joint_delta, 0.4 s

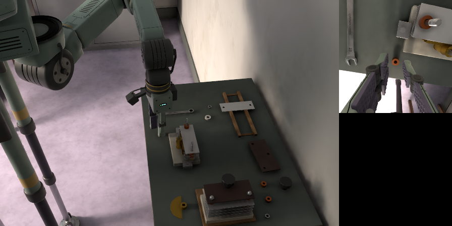R joints -43 100 81 142 77 87 84, 482 -145 817, 0 0 -100, -7 -100 0, 25. Torso joints 585. Base. Camera 260 -808 1528, 26 68 -69, 93 -36 -1

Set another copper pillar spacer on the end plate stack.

R502492527504526489497485 B500500500
